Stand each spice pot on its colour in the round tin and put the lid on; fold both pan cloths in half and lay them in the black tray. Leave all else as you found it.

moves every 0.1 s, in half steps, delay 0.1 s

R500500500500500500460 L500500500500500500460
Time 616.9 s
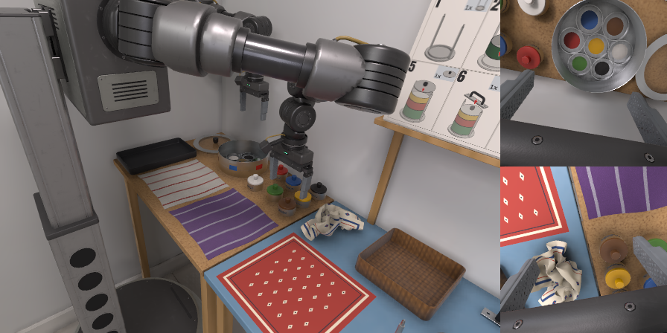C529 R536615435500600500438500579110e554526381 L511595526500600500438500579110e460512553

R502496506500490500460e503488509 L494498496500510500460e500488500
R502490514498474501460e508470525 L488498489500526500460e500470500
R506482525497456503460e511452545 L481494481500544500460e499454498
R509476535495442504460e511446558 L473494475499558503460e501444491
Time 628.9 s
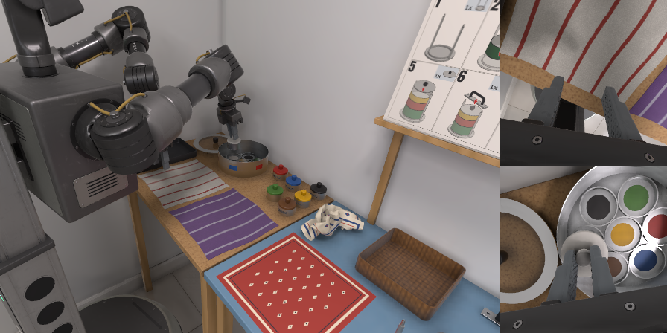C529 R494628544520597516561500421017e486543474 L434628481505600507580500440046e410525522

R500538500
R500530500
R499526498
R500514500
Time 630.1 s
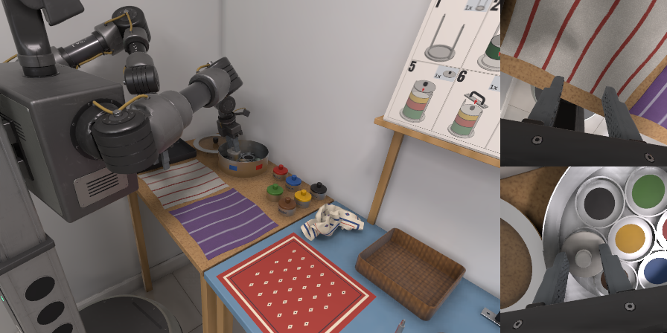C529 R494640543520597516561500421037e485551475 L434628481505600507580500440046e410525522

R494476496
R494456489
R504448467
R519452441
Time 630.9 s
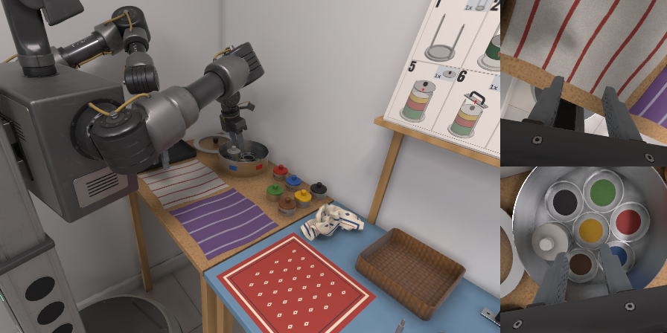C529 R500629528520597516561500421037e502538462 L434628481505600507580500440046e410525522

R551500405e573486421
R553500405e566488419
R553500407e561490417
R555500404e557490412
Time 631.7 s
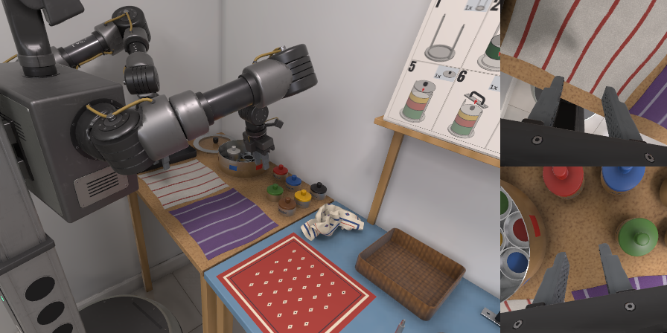C529 R523629487520597516561500421037e529534427 L434628481505600507580500440046e410525522

R538510435e532524424
R525510456e523528448
R511506477e511516475
Re502502493
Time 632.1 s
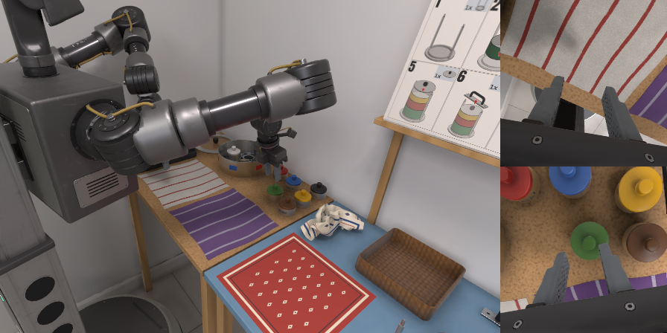C529 R531631473520597516561501421037e536538411 L434628480505600507580500440046e410525522

hold
hold
R503514501
R508530504
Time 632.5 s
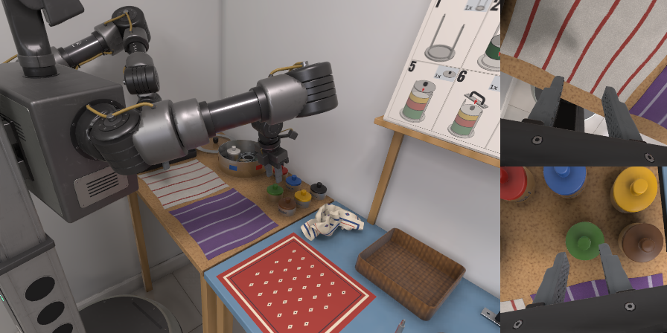C529 R531631472520597516561500421037e536538410 L434628481505600507580500440046e410525522

R508536506
R506532506
R506526504499500498500
R503522503
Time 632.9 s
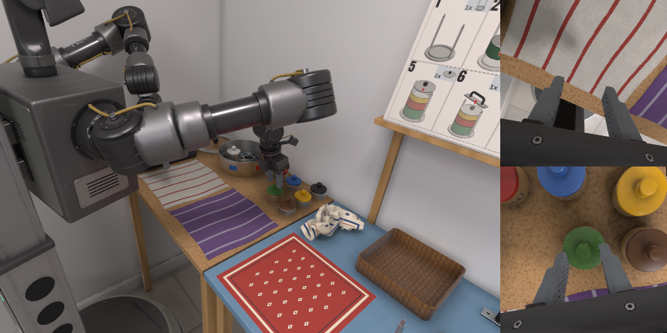C529 R533638473520597516561500421037e537543412 L434628481505600507580500440046e410525522

R501514502
hold
hold
hold
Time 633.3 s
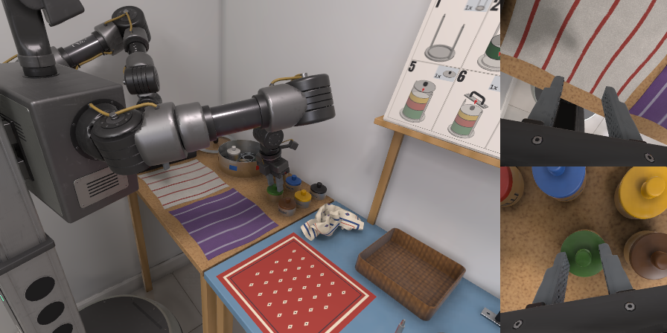C529 R533641474521597515561499421037e537545413 L434628481505600507580500440046e410525522

R500500500500500500464
hold
hold
hold
hold
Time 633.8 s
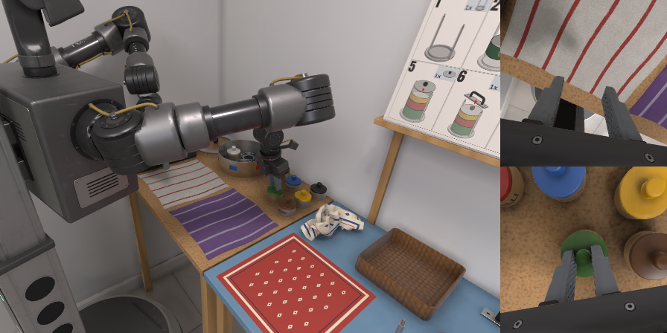C529 R533641474521597515561499421017e537545413 L434628481505600507580500440046e410525522

hold
R498486501
R498462501
R501434502
R500412500e490440482
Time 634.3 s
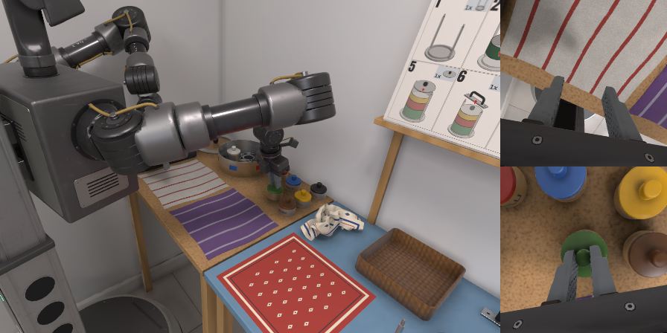C529 R533638474521597516561500421016e537543412 L434628481505600507580500440046e410525522

R495412516
R488428548
R484456579
R479482602
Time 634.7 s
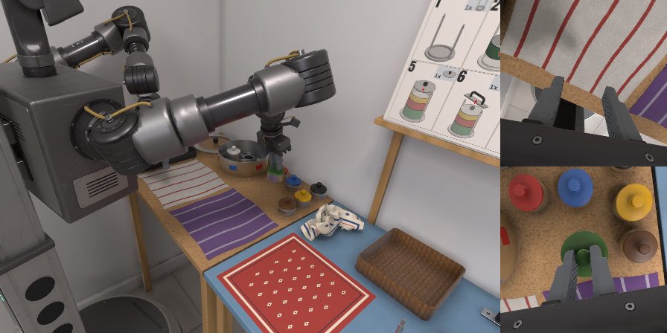C529 R532621478521597516561500421016e533532413 L434628480505600507580500440046e410525522

R478498611
R476502613
R476500611
R476500611
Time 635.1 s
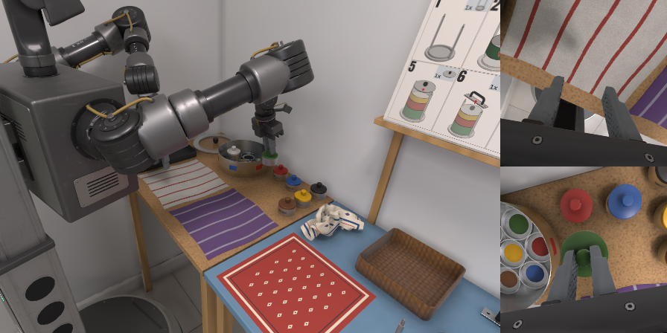C529 R528619500520597515561499421016e525532434 L434628481505600507580500440046e410525522

R478504611502500499500
R478506606
R481508590
R487510568
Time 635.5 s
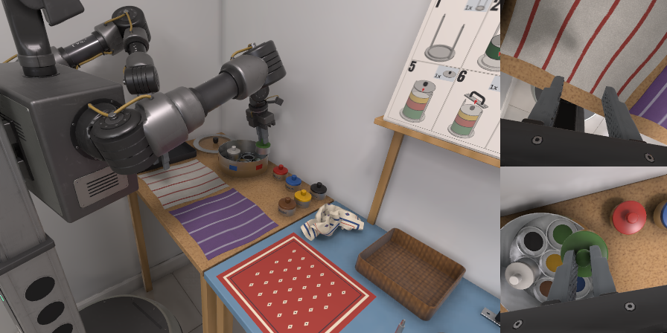C529 R523620523520597515561500421016e511536454 L434628481505600507580500440046e410525522

R492508540
R497502518
hold
hold
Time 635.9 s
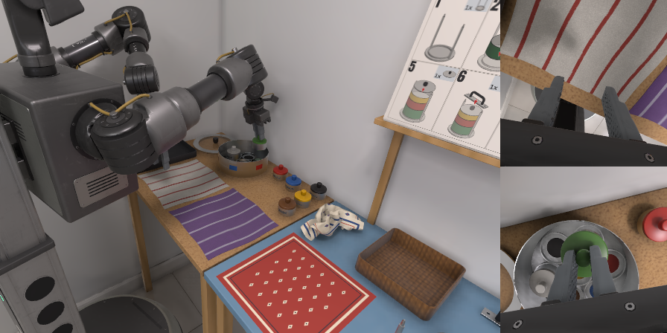C529 R521621534520597515561500421016e502540463 L434628481505600507580500440046e410525522

hold
R501522497
R501544496502500499500
R501560497e509530501
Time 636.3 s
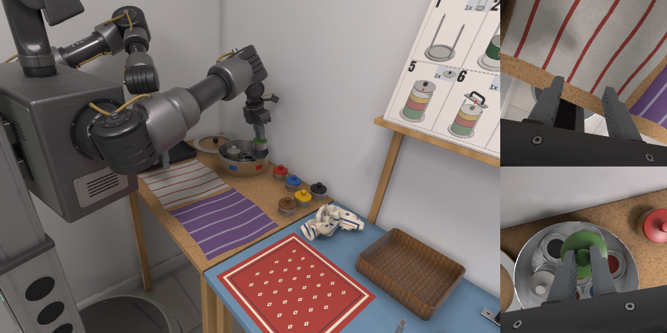C529 R521622533521597516561500421016e502541463 L434628481505600507580500440046e410525522

R502560499
R498550501
R497538499
R499530498
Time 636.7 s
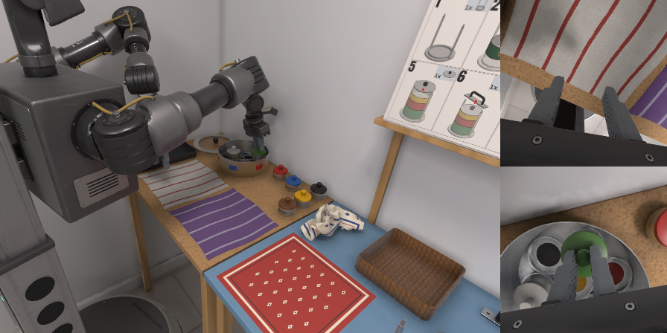C529 R521635533521597516561500421016e504548464 L434628481505600507580500440046e410525522

R499526498
R500514500
hold
R500500500
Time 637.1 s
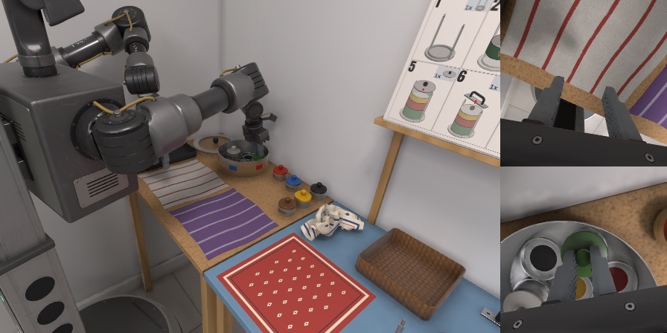C529 R521640533521596516561500421016e504551464 L434628481505600507580500440046e410525522

hold
R500502500500500500520
hold
hold
hold
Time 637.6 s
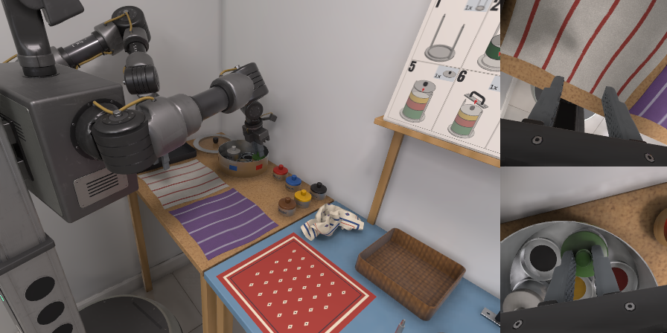C529 R521640533521596516561500421028e504551464 L434628481505600507580500440046e410525522

hold
hold
R497494499
R495476497
R495458491
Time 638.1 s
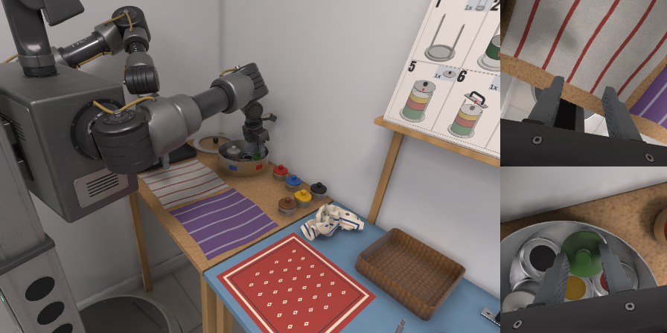C529 R521640533521596516561500421036e504551464 L434628481505600507580500440046e410525522

R506448473
R523450455503500497500
R545468439504500494500
R562490427504500494500
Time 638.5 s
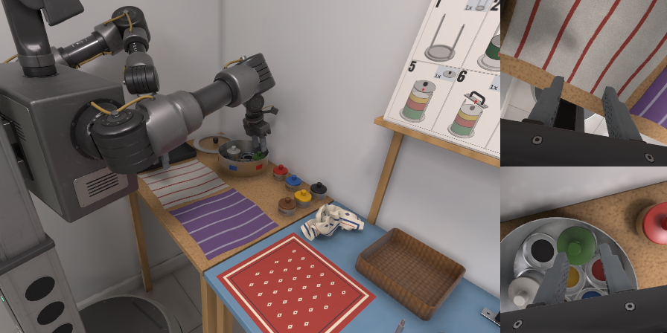C529 R522630528522596517561500421036e509543458 L434628481505600507580500440046e410525522

R570498424504500494500e563484422
R572500424506500492500e558486420
R570498424506500492500e553490417
R567500423504500494500e548496417
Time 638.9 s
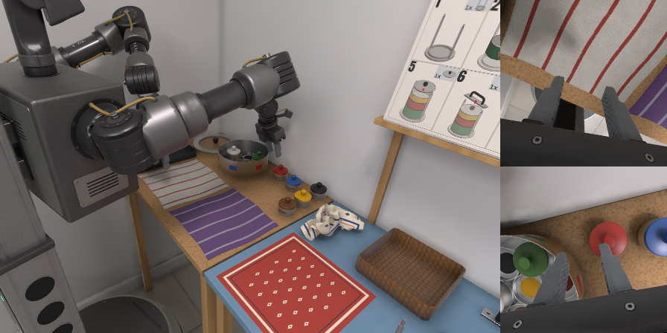C529 R536629512527594521561500421036e523540442 L434628481505600507580500440046e410524522

R572498424504500494500e545500413
R570500426506500492500e546518409
R570500424506500492500
R570500424506500494500
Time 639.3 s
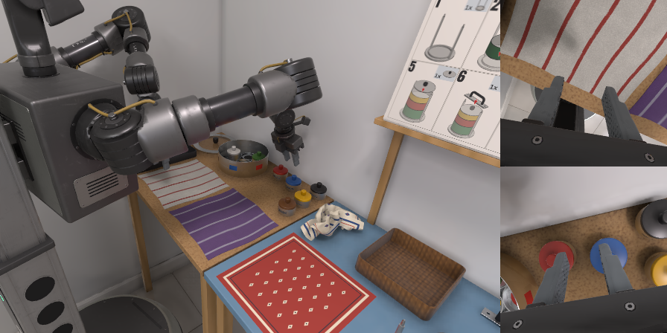C529 R551629496532592525561500421036e533541423 L434628481505600507580500440046e410525522

R567504427504500494500
R558510434503500495500
R544514450
R532514464
